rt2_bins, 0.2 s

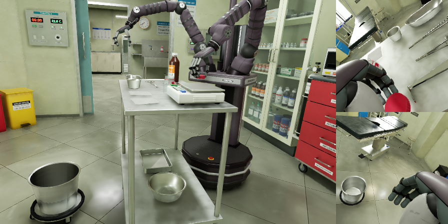R 500 -621 1095, 10 17 -98, 88 -48 0, 70, tips 15 -1 140, 21 84 141, 4 85 140, -12 85 136, -27 88 121. L 618 122 946, -1 0 -100, -82 58 1, 43, tips 16 -11 140, 21 -69 141, 4 -70 140, -12 -63 136, -27 -66 120. Camera 1674 704 1074, -77 -57 -28, -61 79 4

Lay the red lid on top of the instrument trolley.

0 128 128 128 128 128 128 99 128 128 128 128 128 128 128 128 128 128 128 128 128 128 128 149 100 125 128 128 128 191 128 128 128 128 128 128 128 128 128 128 128 128 128 128 128
